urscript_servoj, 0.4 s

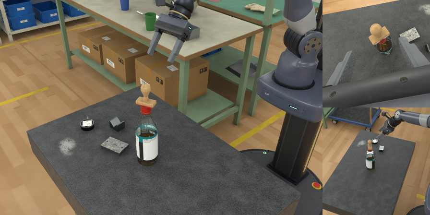R joints 27 27 81 33 43 126, 600 -179 398, 62 10 -78, 16 -99 0, 75. Torso joints 531. Camera 1178 528 830, -52 -64 -57, -77 63 0
servoj([0.4660, 0.4697, 1.4173, 0.5685, 0.7583, 2.2011])
rq_move(81)
set_torso([0.531])

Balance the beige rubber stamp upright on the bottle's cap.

halt
